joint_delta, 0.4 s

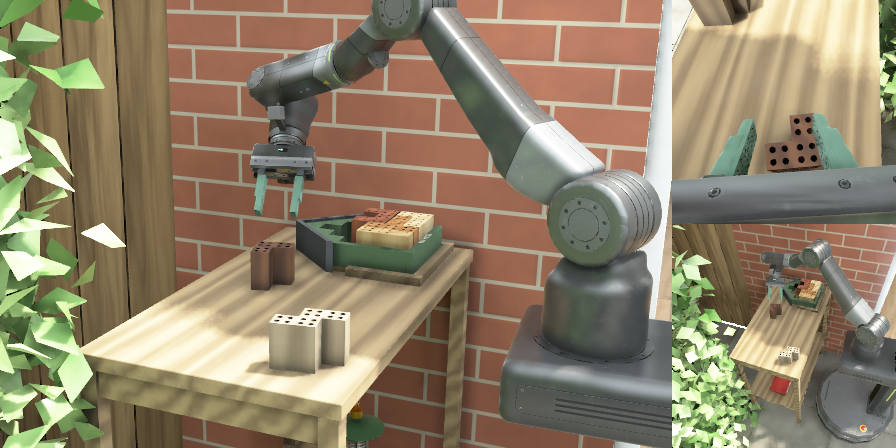R joints 23 58 49 36 100 53, 615 -159 140, -14 68 -72, 98 19 -1, 52. Torso joints 461. Base. Camera 30 1202 525, 32 -91 -27, -94 -33 1

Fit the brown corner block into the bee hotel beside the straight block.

R485536467525511502500 B500500500
